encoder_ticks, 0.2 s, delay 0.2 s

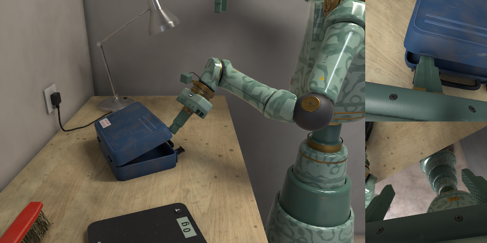R joints 128 -5 -100 70 -88 110 -143, 403 81 417, 0 0 -100, 0 -100 0, 110. L joints 16 41 -22 112 37 -109 104, 476 405 103, 51 47 -72, 67 -74 -1, 0. Torso joints 453. Camera 216 1191 475, 26 -88 -39, -96 -28 -1
3500,1992,905,2849,1042,3299,418,110,2225,2515,1798,3322,2473,809,3226,0,453

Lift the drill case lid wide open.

3498,1991,905,2848,1042,3298,418,110,2365,2516,1871,3262,2655,688,3151,0,454
